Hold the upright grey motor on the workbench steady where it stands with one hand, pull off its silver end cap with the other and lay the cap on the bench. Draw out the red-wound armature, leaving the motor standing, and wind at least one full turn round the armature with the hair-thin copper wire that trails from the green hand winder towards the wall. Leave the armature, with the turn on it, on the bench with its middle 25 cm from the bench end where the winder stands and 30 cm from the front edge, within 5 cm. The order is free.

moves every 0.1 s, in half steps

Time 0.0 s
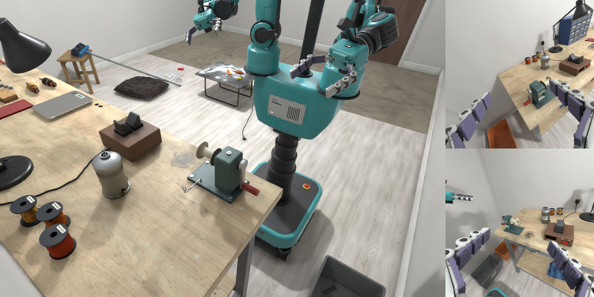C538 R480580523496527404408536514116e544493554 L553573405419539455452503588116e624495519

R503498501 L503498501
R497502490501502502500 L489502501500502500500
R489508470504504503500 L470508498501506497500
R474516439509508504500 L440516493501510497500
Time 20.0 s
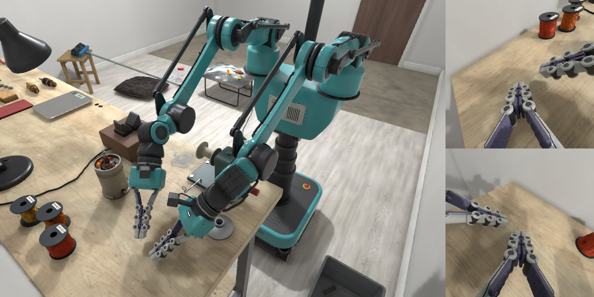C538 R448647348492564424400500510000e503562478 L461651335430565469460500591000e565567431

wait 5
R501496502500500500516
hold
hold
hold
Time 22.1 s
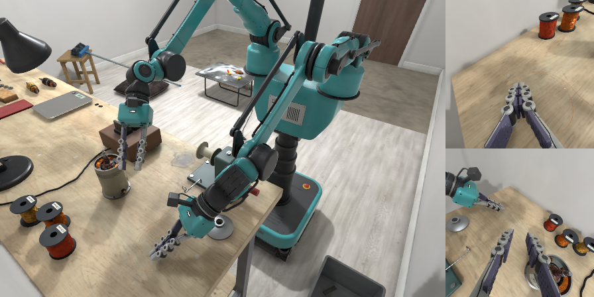C538 R437619385496564423400500505030e501526501 L461651335430564469460500591000e565567431

R428456608500494500504
R414474598
R409490580
R417502560
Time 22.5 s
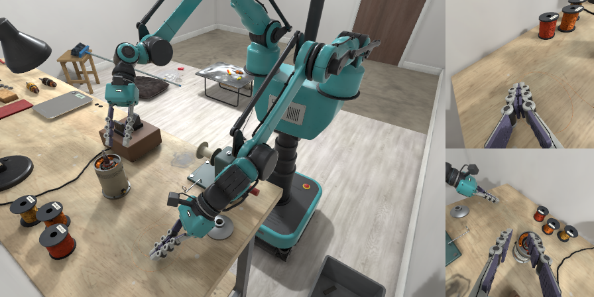C538 R424613402498564423400500502034e496523509 L461651335430564469460500591000e565567431

R441504538
R470502520
R490498507
hold
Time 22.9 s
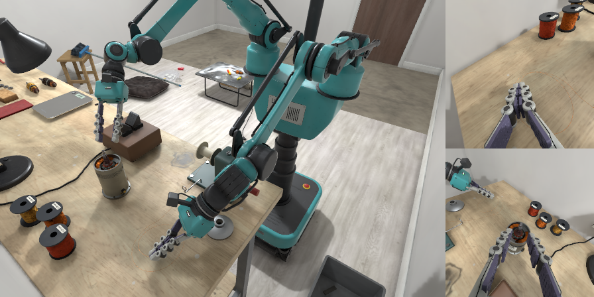C538 R416615407499564423400500502034e492526511 L461651335430565469460500591000e565567431

hold
hold
hold
R504496500 L504496500
hold
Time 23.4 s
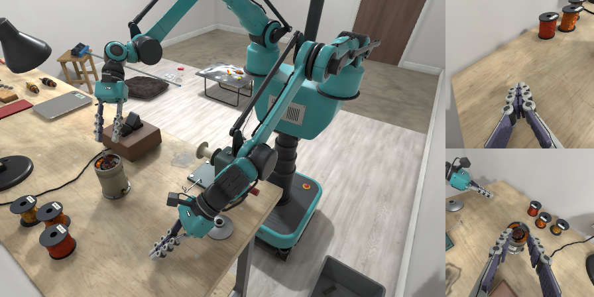C538 R416615407498564423400500502034e492526511 L461651335430565469460500591000e565567431

hold
hold
R502496499
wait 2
R504504491
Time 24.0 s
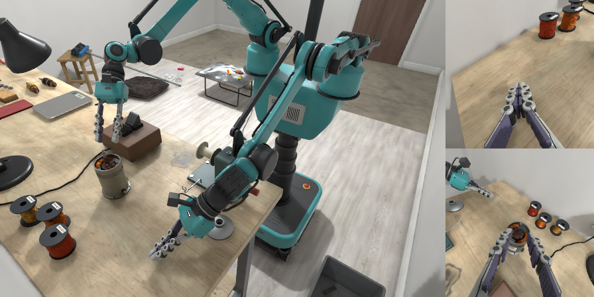C538 R416615406498564423400500502034e492526511 L461651335430565469460500591000e566567431

R505512479
R504524464
R503532455500500500497
R503532455
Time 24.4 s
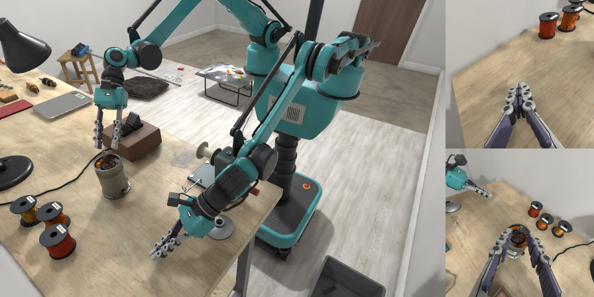C538 R416618401498564423400500502034e491530508 L461651335430565469460500591000e566567431

R503528462
R502518474501500502497
R502512483 L503494501
hold
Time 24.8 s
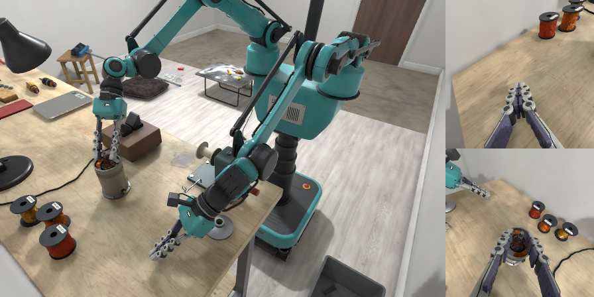C538 R416623396498565424400500502030e490535504 L461651335430565469460500591000e565567431

R503500496498500501500
hold
hold
hold
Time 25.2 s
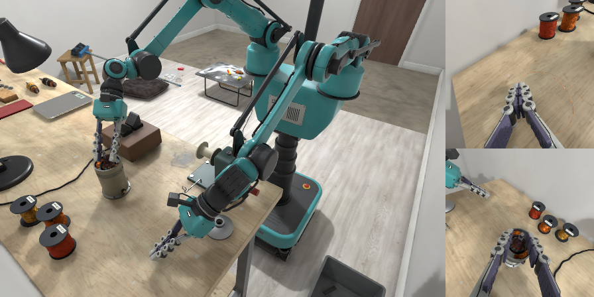C538 R416623395498564423400500502030e489535504 L461650335430565469460500591000e566567431

R501496502500500500470
hold
hold
hold
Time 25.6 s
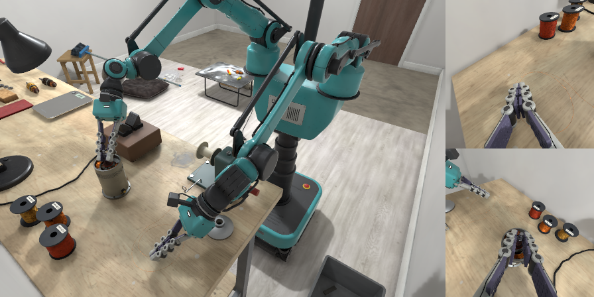C538 R416623395498564423400500502012e489535504 L461650335430565469460500591000e566567431

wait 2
R503490501
R503480501
R503464501
R504444503
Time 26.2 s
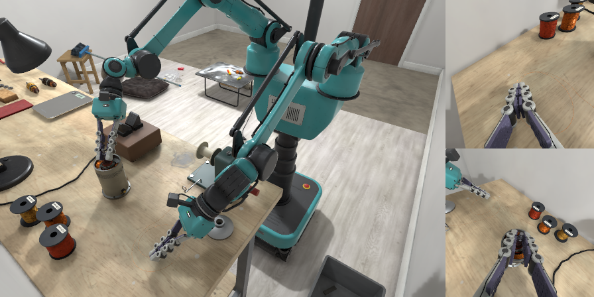C538 R416622395498564423400500502012e490534504 L461651335430565469460500591000e566567431

R504418503
R504394503
R504380503
R505376502
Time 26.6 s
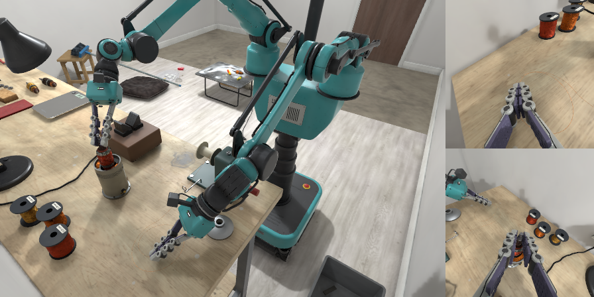C538 R416607395498565424400500502012e493527507 L461651335430565469460500591000e566567431

R510376497498498501500
R518382488498494501500
R544406463498486501500 L504494500498502501500
R572440439497478499500 L508490498
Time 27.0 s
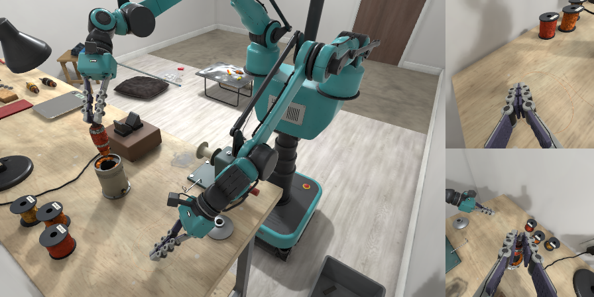C538 R419588393500565424400500499012e498522510 L461650335430564469460500592000e566567431

R593484419497472499500 L515486494499506503500
R601520412498472501500 L518484491499508503500
R598548416500474500500 L519482490499510503500
R595566422500476500500 L519480492499510503500
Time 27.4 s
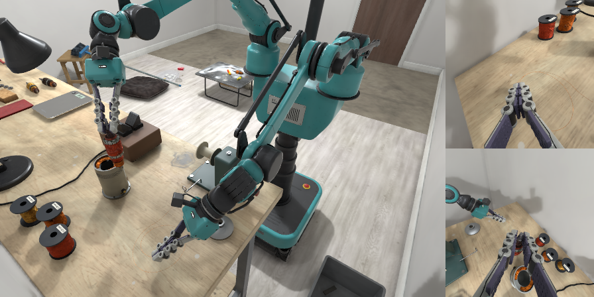C538 R434590379512564424401500484012e499526503 L463649334428563472463500593000e567566430

R592574426500476500500 L517482493501510502500
R590578427500478500500 L513486495
R588580426500478500500 L508490498500504500500
R586580427500480500500
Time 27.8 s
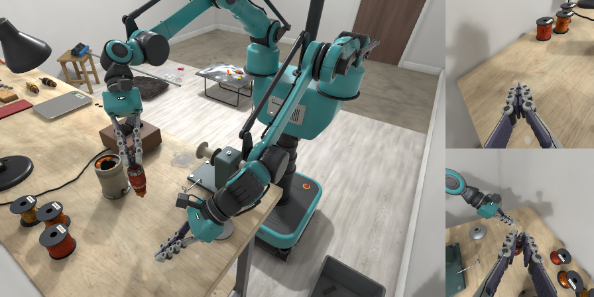C538 R449603366522564427404500471012e500535493 L465647332427563475467500595000e569566428

R582582432500484500500
R574582438500488500500
R558574451
R539564468
